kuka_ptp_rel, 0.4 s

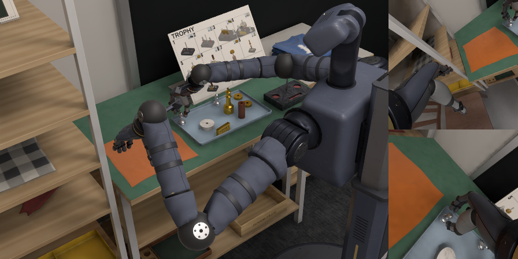R joints 76 2 -77 66 40 -76 62, 663 60 837, 0 0 -100, 100 3 0, 30, tips 15 24 124, 23 69 125, 6 70 125, -10 40 66, -22 39 60. L joints 5 70 36 119 76 -100 17, 407 454 1009, 0 0 -100, -100 0 0, 96, tips 15 12 123, 21 -106 124, 4 -106 125, -13 -107 122, -28 -104 102. Torso joints 580. Base. Camera -546 1112 1918, 59 -55 -59, -71 -70 -6

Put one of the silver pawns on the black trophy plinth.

R: PTP_REL {A1 -0.78, A2 -0.07, A3 -0.27, A4 -0.28, A5 -0.63, A6 0.68, A7 0.23}
R: GRIP(32.5)
R: SET_ring({ring_x 0.0, ring_y -0.1, ring_z -1.1})
L: PTP_REL {A1 0.02, A2 0.05, A3 -0.07, A4 0.00, A5 0.01, A6 0.04, A7 0.04}
